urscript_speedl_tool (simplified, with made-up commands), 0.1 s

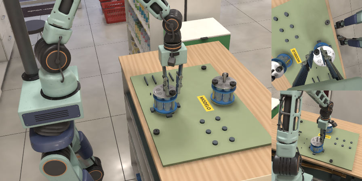R 99 701 1025, 0 100 0, -99 0 -13, 30. Base. Camera 832, -4 56 83, 100 7 0

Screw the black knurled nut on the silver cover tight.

speedl(in_tool([0.002, 0.000, -0.003, -0.01, 0.00, -2.04]), a=5)
rq_move(186)
set_base([0.000, 0.000, 0.00])
